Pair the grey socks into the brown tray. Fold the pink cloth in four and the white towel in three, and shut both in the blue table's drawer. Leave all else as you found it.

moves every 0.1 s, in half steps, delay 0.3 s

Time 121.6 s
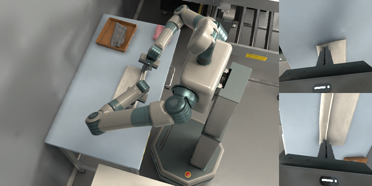C562 R486935522469594510410467528002e555869585 L466935461468594510410467529002e430854395

hold
hold
R502498499500500500530 L502498499500500500530
hold
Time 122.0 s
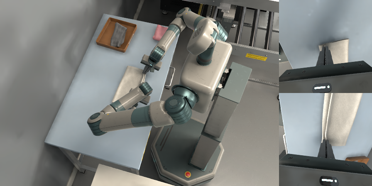C562 R487936522468594511410466529002e557871584 L467936461468594511410466529002e431856395

hold
hold
R504494498 L502494499
R513470501501500502500e514508498 L510468502498500496500
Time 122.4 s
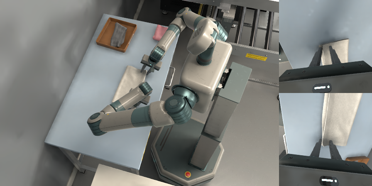C562 R487936522468594511410466529032e557871585 L467936461468594511410466529032e431856395

R526440510503500501500e532514499 L517440508496500491500
R541424543507500501500e559500513 L518422520494498483500
R551426585512500503500e579470535 L514424531492498477500
R553448623517502503500e600438556 L503442540490498474500
R551472648519502503500e611420562 L494464544490498472500
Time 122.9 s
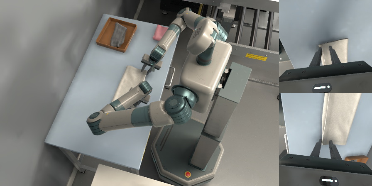C562 R489931523467594511411466529032e561872585 L468931462470595510410469529032e429852397

R549496658519502503500e619414556 L486478548491500471500
R545516655520502504500e618422544 L483486549491500471500
R542536628519502503500 L483486549494500472500
R534548596517500503500 L484488542494498476500
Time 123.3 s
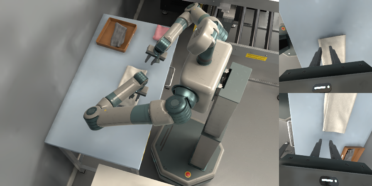C562 R496924537466593517411463527032e572865591 L469923467481598505406480529032e427846399

R523542557 L491492528497498484500
hold
L499498503500500496500
hold
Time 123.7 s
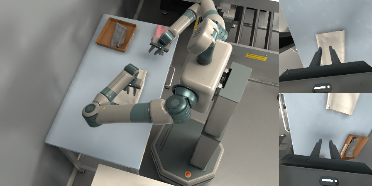C562 R502929560465590527412459523032e590855597 L466921475497600500404497529032e426842402

hold
hold
B499500500
B493502500
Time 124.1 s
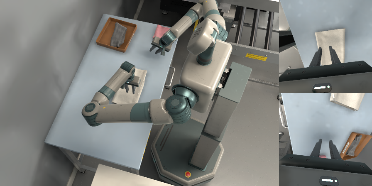C562 R503931563464589528412458522032e591855597 L465921476500600500404500529032e426842402

L501498497 B481504500
B467508500
B454510500
B444513500
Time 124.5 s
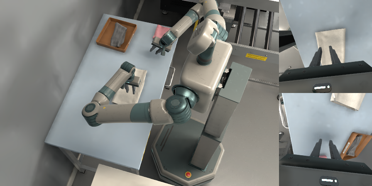C562 R505932561465589528412458523032e594855594 L467921475501600500404501529032e428842400

B438514500
B437515499
B439514499
B443513500
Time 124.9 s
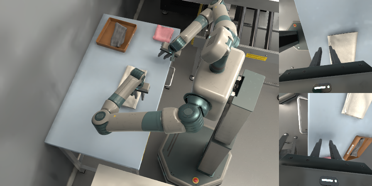C562 R520931549464589528412458522032e606855585 L482921463500600500404500529032e440842390

B451511500
B463508500
B477505500
B490502500
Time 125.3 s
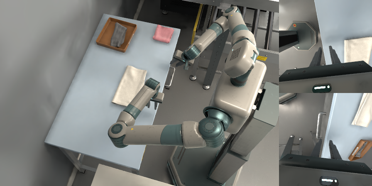C562 R541931531464589528412458522032e629855565 L503921445500600500404500529032e463842371

hold
hold
hold
hold
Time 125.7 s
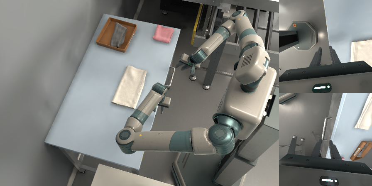C562 R546931528464589528412458522032e634855561 L508921442500600500404500529032e468842367

hold
hold
hold
hold
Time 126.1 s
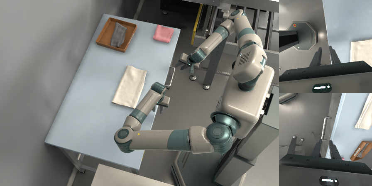C562 R546931528464589528412458522032e634855562 L508921442500600500404500529032e468842368

hold
hold
hold
R497520497506502499500
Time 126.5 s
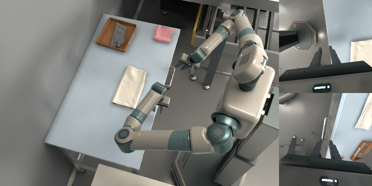C562 R546931528465589528412458523032e634855561 L508921442500600500404500529032e468842368

R491546500512502497500
R484574498519504494500
R480590500524506494500
R478596501525506493500e440582455
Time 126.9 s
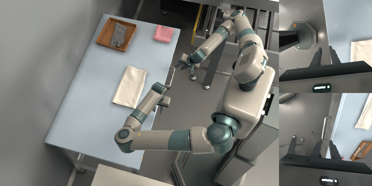C562 R545934528465589530412458522032e633857561 L508921442500600500404500529032e468842368

R478594505524506494500e445574455
R480582509518504496500e455556463
R482570514512502497500e468540473
R484560518e478526481
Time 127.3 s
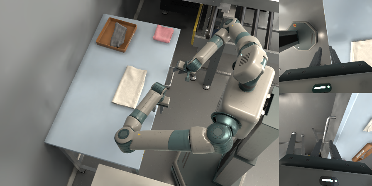C562 R542948529469586542411459520032e625869554 L508921442500600500404500529032e468842368

R484554523504500498500e485518487
R485548524e488514488
R486544524e490510492
R489530516
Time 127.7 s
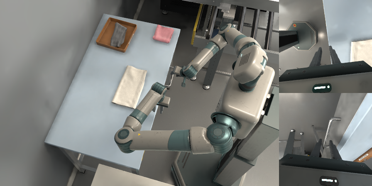C562 R539959531471584546411459518032e621874551 L508921442500600500404500529032e468842368

hold
hold
R500500500
hold
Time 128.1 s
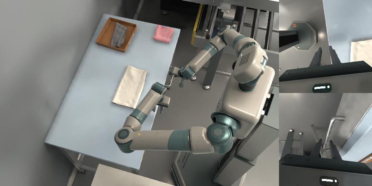C562 R537965535471584547411459518032e620876549 L508921442500600500404500529032e468842368

hold
R501498497500500500468
hold
hold
hold
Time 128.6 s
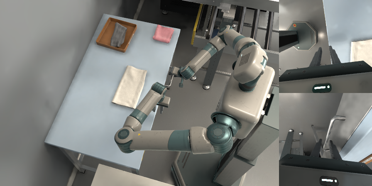C562 R537965535471584547411459518030e620876549 L508921442500600500404500529032e468842368

hold
hold
R525498491
R549498482e540506497
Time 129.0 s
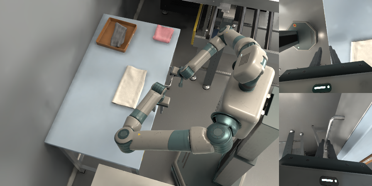C562 R537965535472584547411459521013e620876549 L508921442500600500404500529032e468842368

R584498473e572508494
R611498463e595510488
R632498458e613508484
R643498453e625506477
R648498453e624498477
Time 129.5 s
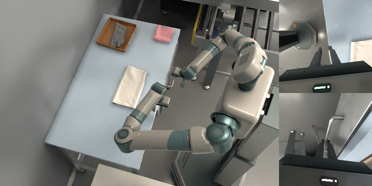C562 R542965533472584547411459521012e624877549 L507921442500600500404500529032e468842368

R650498453e626492474
R650498453e625486470
R650498453e623482467
R643500453e620478464
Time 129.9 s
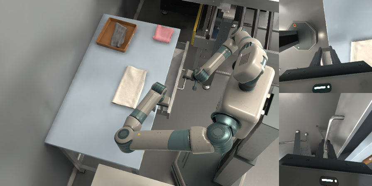C562 R562965527472584546412458521012e643878546 L508921442500600500404500529032e468842368

R636500456e612476461
R614500462e597478461
R591500468e578482465
R558500478e550490475
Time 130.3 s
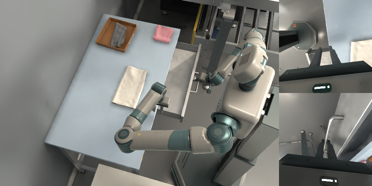C562 R587965520471584546412458522012e666874540 L508921442500600500404500529032e468842367

hold
hold
hold
hold
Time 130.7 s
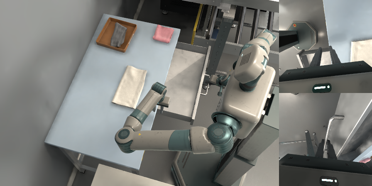C562 R600965516471584546412458522012e676871536 L508921442500600500404500529032e468842367

hold
R503500497505494498520
hold
hold
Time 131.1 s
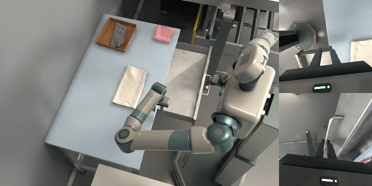C562 R601965516471584546412458522012e677871536 L508921442500600500404500529032e468842367

hold
hold
hold
R506470504488498492500 L487500506501500502500
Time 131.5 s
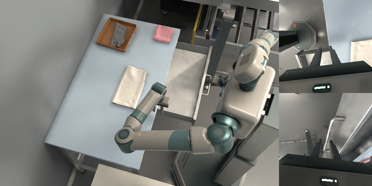C562 R601965515471583547411459519032e677872535 L508921442500600500404500529032e468842367

R510440508475496483500 L473500514
R514406518462492473500 L456502524502500504500
R515388519452490467500 L446504531502500505500
R495380518450492466500 L439504536
